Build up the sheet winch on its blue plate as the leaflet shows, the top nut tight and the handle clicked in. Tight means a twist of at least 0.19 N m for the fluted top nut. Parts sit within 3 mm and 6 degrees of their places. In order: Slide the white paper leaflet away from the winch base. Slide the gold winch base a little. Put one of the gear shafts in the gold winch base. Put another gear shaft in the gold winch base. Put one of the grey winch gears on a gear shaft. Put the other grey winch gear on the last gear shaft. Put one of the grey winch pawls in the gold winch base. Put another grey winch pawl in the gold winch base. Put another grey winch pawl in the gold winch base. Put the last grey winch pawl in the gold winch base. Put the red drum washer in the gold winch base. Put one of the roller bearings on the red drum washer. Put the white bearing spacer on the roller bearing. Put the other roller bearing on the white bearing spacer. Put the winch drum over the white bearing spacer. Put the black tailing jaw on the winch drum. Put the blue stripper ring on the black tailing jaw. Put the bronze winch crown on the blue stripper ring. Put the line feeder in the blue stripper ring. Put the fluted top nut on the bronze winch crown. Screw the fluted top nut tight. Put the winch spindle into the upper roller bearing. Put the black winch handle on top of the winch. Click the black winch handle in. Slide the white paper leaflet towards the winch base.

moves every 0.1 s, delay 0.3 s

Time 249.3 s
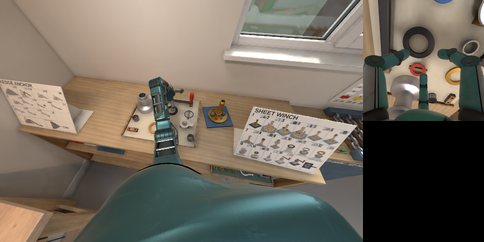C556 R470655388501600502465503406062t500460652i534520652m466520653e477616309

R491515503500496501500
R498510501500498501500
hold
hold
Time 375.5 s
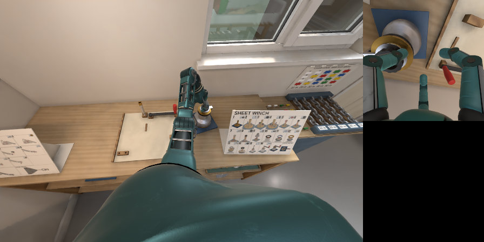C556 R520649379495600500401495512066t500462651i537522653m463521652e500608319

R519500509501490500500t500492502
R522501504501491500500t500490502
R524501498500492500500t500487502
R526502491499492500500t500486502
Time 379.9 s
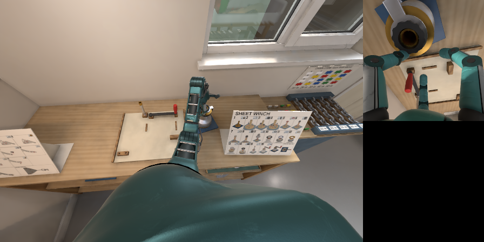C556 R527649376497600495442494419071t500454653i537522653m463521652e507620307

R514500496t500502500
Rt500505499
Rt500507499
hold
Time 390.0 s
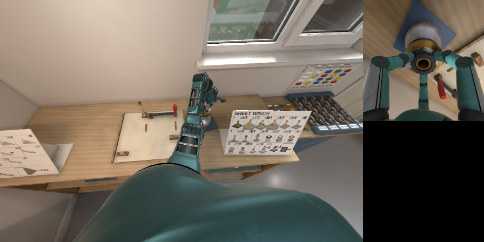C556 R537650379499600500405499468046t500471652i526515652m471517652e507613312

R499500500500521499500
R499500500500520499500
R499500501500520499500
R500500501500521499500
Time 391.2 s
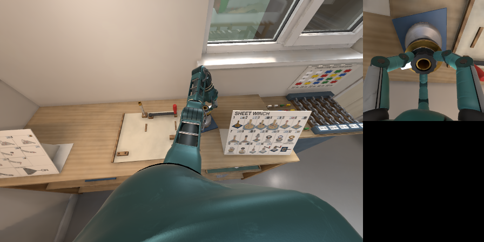C556 R537650379499600500407499536046t500470652i527515653m471517653e508599321

Ri501500500m499501500
Rt500499500i502501500m498501500
Rt500499500i502501500m498501500
Rt500498500i502501500m498501500
Rt500491500i508505500m493504500
Rm495503500
hold
Rt500497501
hold
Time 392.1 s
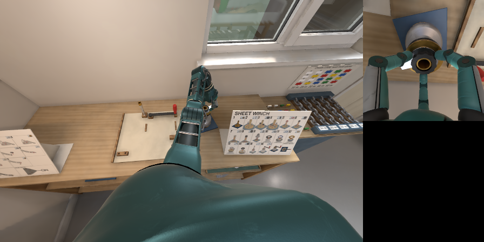C556 R537650379500600500407500536060t500463652i533519653m466520653e508599321

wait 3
R500499500500498500500
R500499500500495500500
R500500500500492500500
R500500500500489500500
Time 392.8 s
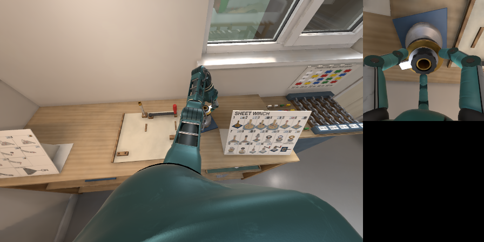C556 R537650379500600500407500536067t500458653i537521653m464521653e508600321

R500500500500488500500
R500500501500488500500
R500500500500488500500
R500500500500488500500
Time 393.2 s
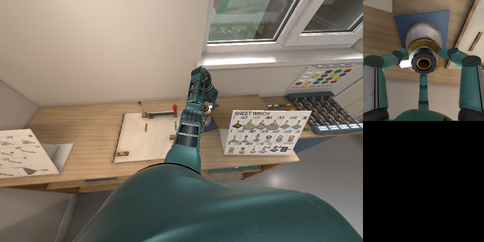C556 R537650379500600500403500524067t500458653i537521653m464521653e507603319

R500500500500488500500
R500500500500488500500
R500499500501488500500
R500499500501488500500
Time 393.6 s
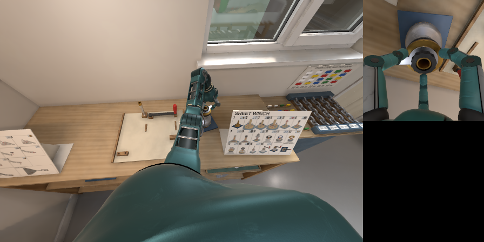C556 R537650379500600500400500507067t500458653i537521653m464521653e507607317

R500500500500488500500
R500500500500488499500
R499500500500488500500
R499500500500488500500
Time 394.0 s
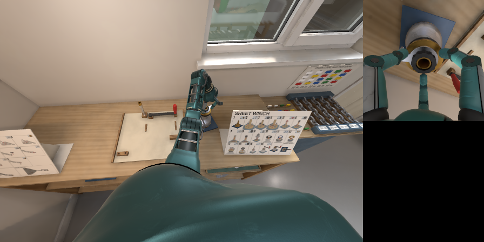C556 R537650379500600501401500490067t500458653i537521653m464521653e507610315

R500500500500489500500
R500500500500489500500
R500499500500488500500
R500499500500488500500
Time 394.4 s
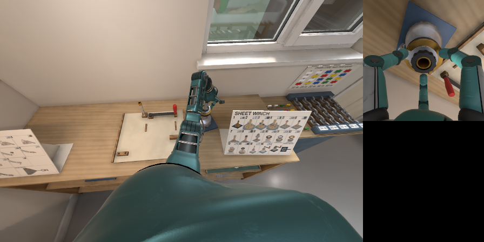C556 R537650379500600500404500473067t500458653i537521653m464521653e507613313

R500500500500488500500
R500500500500488500500
R500500500500488500500
R500499501501488500500
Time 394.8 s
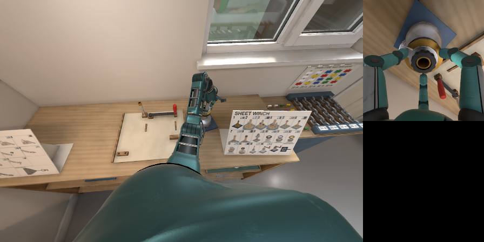C556 R537650379500600500410500457067t500458653i537521653m464521653e507615311

R500500501501488500500
R500500500500488500500
R500500499500488500500
R500499500500488500500
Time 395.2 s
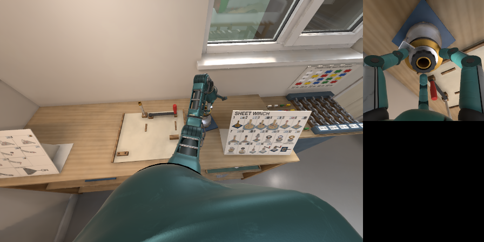C556 R537650380500600501419500442067t500458653i537521653m464521653e508617309

R500499500500488500500
R500500500500488500500
R500500500500490500500
R500500500500492500500
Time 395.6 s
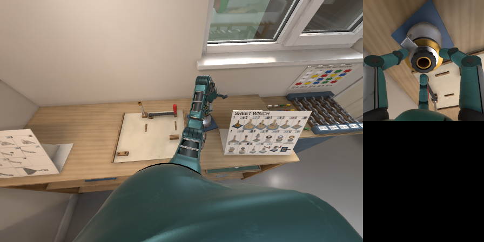C556 R537650380500600500430500429067t500458653i537521653m464521653e509618308

R500500500500495500500
hold
R500500500500499500500
hold
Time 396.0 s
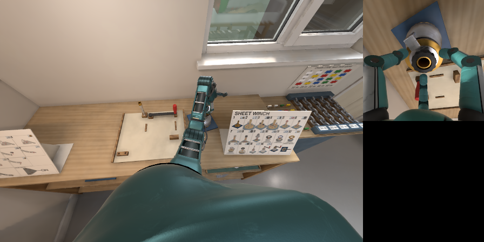C556 R537649380500600500440500420067t500458653i537521653m464521653e510619307

hold
Rt500506500i495497500m505497500
hold
Rt500506500i495497500m505497500
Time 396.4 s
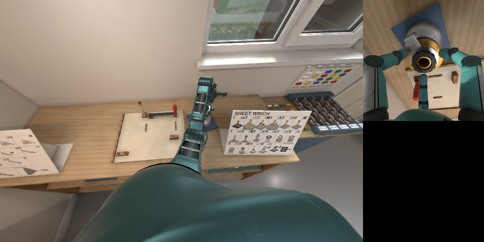C556 R537650380500600500441500419067t500458653i537521653m464521653e510619307

Rt500506500i495497500m505497500
Rt500506500i495497500m505497500
Rt500506500i495497500m505497500
Rt500501499i499499499m501499499
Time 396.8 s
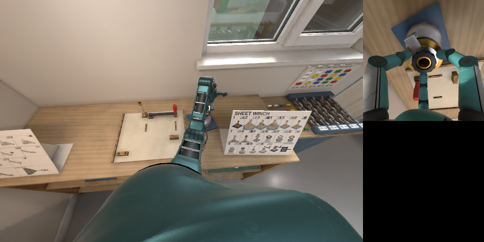C556 R537650380500600500441500419053t500466653i531518653m470518653e510619307

Rt500510496i488493495m512493495
Rt500519492i477487489m523487489
Rt500525489i470483484m531482484
Rm530483484
hold
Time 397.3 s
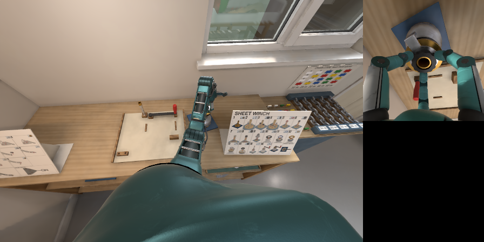C556 R537650380500600500441500419046t500470652i528516652m472516652e510619307

hold
hold
R500498500
hold
R500497500
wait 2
R500497500500508500500
R500498500500516500500
R500498500501520500500
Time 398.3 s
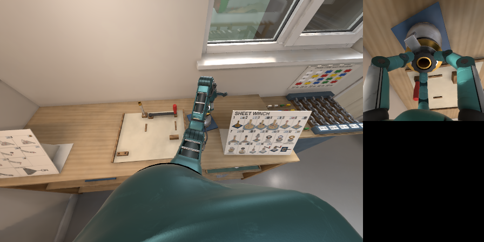C556 R537650379500600500441500419045t500471652i527516652m473516652e510619307

R500497500501521500500
R500497500500521500500
R500497500500521500500
R500497500500520500500
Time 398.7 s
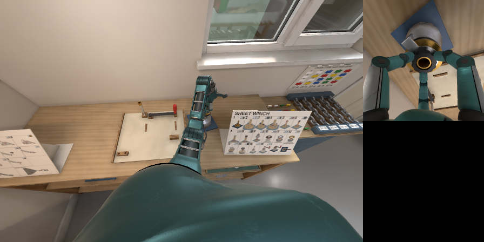C556 R537650380500600501425500433045t500471652i527516652m473516652e508617309

R500497500500521500500
R500497500500521500500
R500497500500520499500
R500498500500516499500
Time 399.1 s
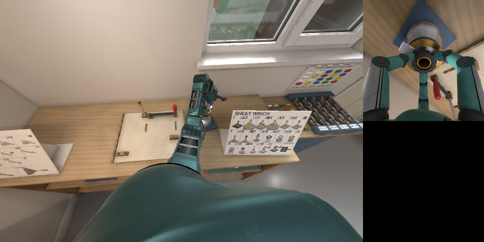C556 R537650379500600500410500457044t500471652i527516652m473516652e507614311

R500498499500512500500
R500498499500509500500
R500498500500508500500
R500500500500498500500
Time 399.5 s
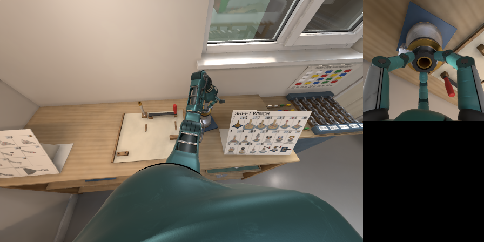C556 R537650380501600500402501479044t500472652i527516652m473515652e507611314

hold
hold
hold
hold
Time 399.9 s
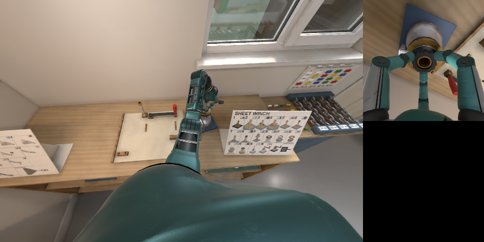C556 R537650380500600500402501480044t500472652i527516652m474515652e507611314

R500500499500504500500
R500500499500506500500
R500500500500505500500
Rt500522490i470484484m529485484
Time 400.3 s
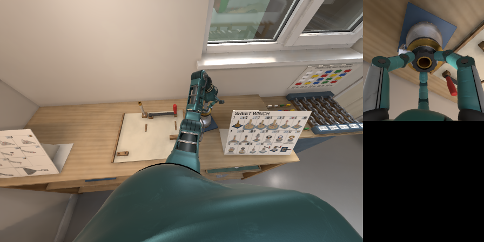C556 R537650380500600500402500481044t500472652i527516652m473515652e507611314

Ri470484485m529485485
Ri470484485m529485485
Ri470484485m529485485
Ri470484485m529485485
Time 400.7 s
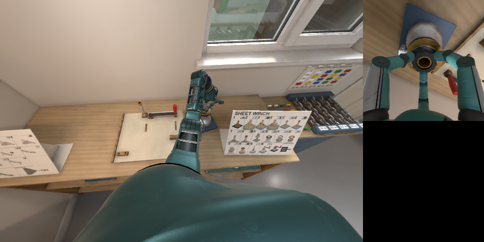C556 R537650380500600500401500485044t500471652i527516652m473515652e507610315

Ri470484485m529485485
Ri470484485m529485485
Ri470484485m529485485
R500501500i470484485m529485485
Ri470484485m530485485
Ri470484485m530485485
Ri470484485m530485485
Ri470484485m530485485
Rt500511496i484491494m516492494
Rt500499500i499500500m501500500
Ri501500500m499500500
Rt500499500i501501500m499501500
Rt500499500i501501500m499501500
Rt500498500i502501500m498501500
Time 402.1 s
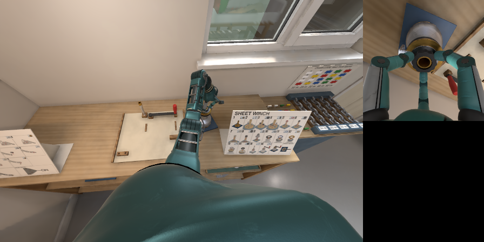C556 R537650380500600501401500485048t500469652i529517652m472516652e507610315

R499500500500501500500t500491500i506504500m494504500
hold
R500499500i503502500m496502500
hold
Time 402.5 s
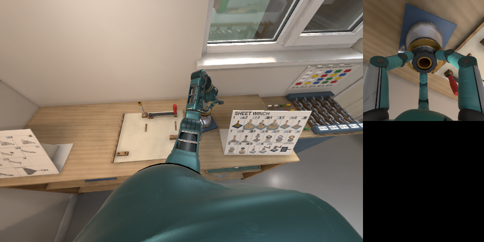C556 R537650380500600500401500487055t500466652i532518652m469518652e507610315

hold
hold
hold
hold
R500496500
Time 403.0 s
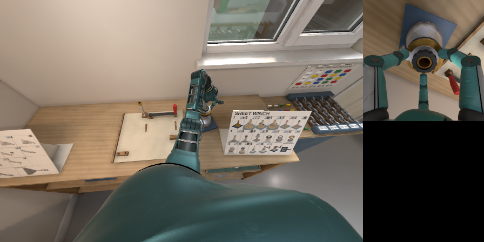C556 R537650380500600500401500487064t500460652i535520652m465520652e507610315

R500490500
R500486500
R500485500
R499489500
R499494500
hold
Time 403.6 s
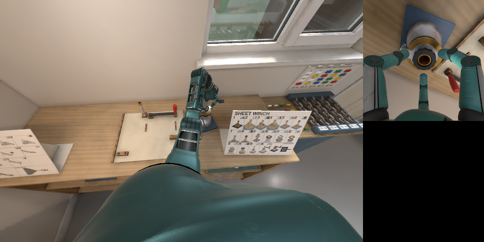C556 R537646380500600501401500487064t500460652i535520652m465520652e507608316

hold
hold
R492497503500497500500t500505500i495497500m505497500
R483495506500493500500t500510500i490494500m510494500
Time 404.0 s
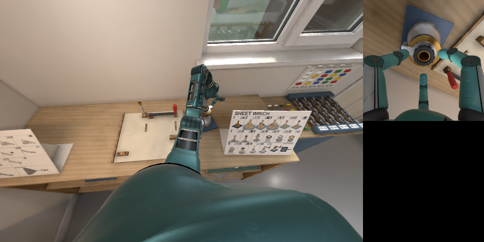C556 R537643380500600500401500487064t500460652i535520652m465520652e507608316

R471494509500488500500t500511500i490494500
R462495511500485500500t500505499i493496498m507496498
R455495512500483500500t500500501i499499500m501499500
R452494512500481500500t500502500i496498499m504498499
R450494511500480500500t500512496i486492494m514492494
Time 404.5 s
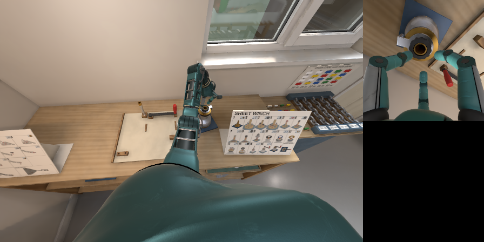C556 R528642383500600500403500475043t500470652i526515652m474515652e501608317

R450495510500481500500t500501500i499499500m501499500
R450495508500481500500t500498501i504502502m496502502
R450495507500481499500
R451495506500481499500
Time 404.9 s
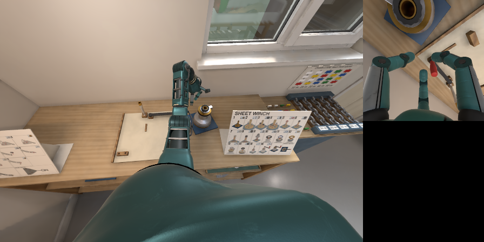C556 R509639387501600500413501450025t500477650i517510649m483510649e492607318

R450496504500481500500
R450496503500480500500
R451497502500480499500
R451498502500481499500
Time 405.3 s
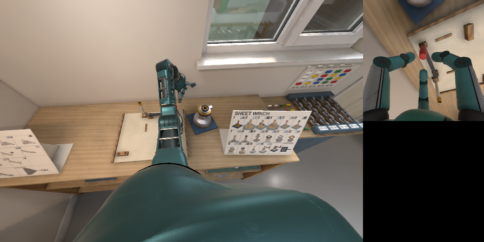C556 R488637390502600500430501429038t500473652i523514652m476514652e482606318

R451500501500481500500
R451501501501481501500
R452502501500481501500
R452503501500481501500
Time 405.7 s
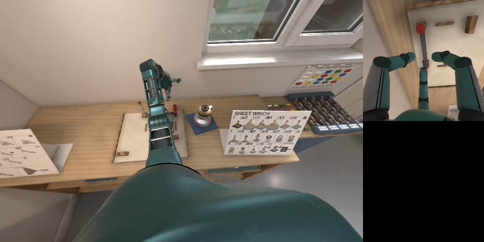C556 R467636391503600501452502412038t500473652i524514652m476514652e472604317

R452505501500480501500
R453508501499481502500
R455510500499482502500
R462510499499484502500
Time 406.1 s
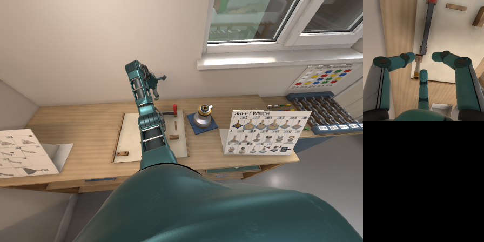C556 R448638392502600501478502402038t500473652i524514652m476514652e464601316

R471510499500488501500
R484512500500493501500
R493515500500496501500
R498510500
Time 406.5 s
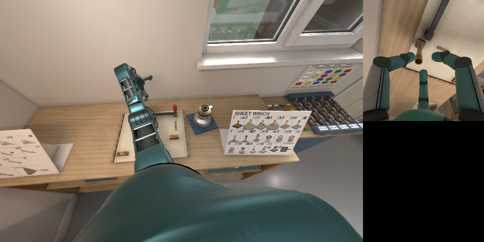C556 R430642392501600499503499400038t500473652i524514652m476514652e458595316

R500504500
R500500500501500500500
R500500500
hold
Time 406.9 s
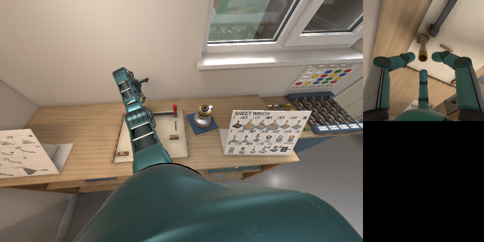C556 R427646392500600500508500400038t500473652i524514652m476514652e458596315

R500501500
R500506500
R500513501
R500516501
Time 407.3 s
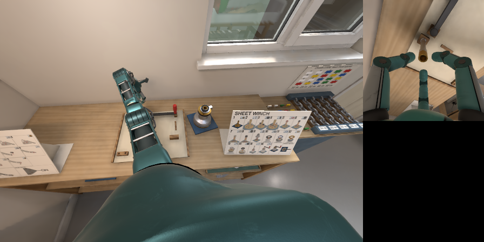C556 R427646392500600500508500400038t500473652i524514652m476514652e458596315

R500514500
R500508499
hold
R499500500
